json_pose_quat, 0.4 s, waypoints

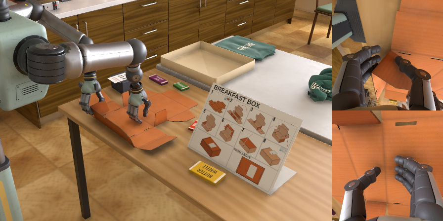R 606 -26 24, 12 0 -99, -99 0 -12, 30, tips 0 -25 145, 23 23 147, 0 23 147, -23 23 147. L 457 144 49, -14 -25 -96, 99 -4 -14, 31, tips 0 25 145, 23 -23 147, 0 -23 146, -23 -24 147. Base. Camera -434 -1274 1011, 60 62 -51, 72 -70 0
{"right": {"position": [0.606, -0.026, 0.024], "rotation": [0.044, -0.705, 0.706, -0.044], "gripper": 0.030, "thumb": [0.000, -0.025, 0.145], "index": [0.023, 0.023, 0.147], "middle": [0.000, 0.023, 0.147], "ring": [-0.023, 0.023, 0.147]}, "left": {"position": [0.457, 0.144, 0.049], "rotation": [0.038, 0.706, 0.693, -0.139], "gripper": 0.031, "thumb": [0.000, 0.025, 0.145], "index": [0.023, -0.023, 0.147], "middle": [0.000, -0.023, 0.146], "ring": [-0.023, -0.024, 0.147]}, "base": [0.000, 0.000, 0.000]}

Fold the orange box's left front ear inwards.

{"right": {"position": [0.602, -0.027, 0.010], "rotation": [0.044, -0.706, 0.706, -0.046], "gripper": 0.040, "thumb": [0.000, -0.025, 0.144], "index": [0.023, 0.031, 0.148], "middle": [0.000, 0.033, 0.149], "ring": [-0.023, 0.034, 0.150]}, "left": {"position": [0.457, 0.155, 0.051], "gripper": 0.030, "ring": [-0.023, -0.023, 0.146]}}
